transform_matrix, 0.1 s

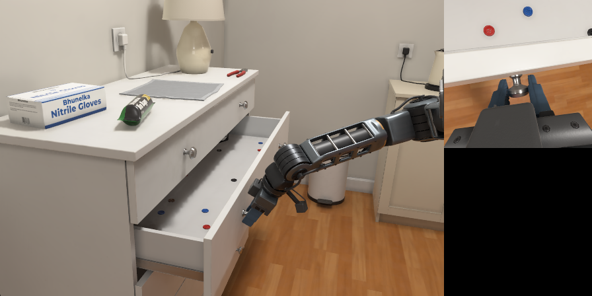R 820 -259 688, 48 -22 -85, 0 -97 25, 34. Camera 615 682 1227, 28 -90 -34, -95 -30 2
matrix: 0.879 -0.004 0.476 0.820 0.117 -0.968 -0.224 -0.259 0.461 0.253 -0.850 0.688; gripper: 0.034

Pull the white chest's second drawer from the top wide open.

matrix: 0.891 0.003 0.454 0.766 0.118 -0.967 -0.227 -0.258 0.439 0.256 -0.861 0.689; gripper: 0.000
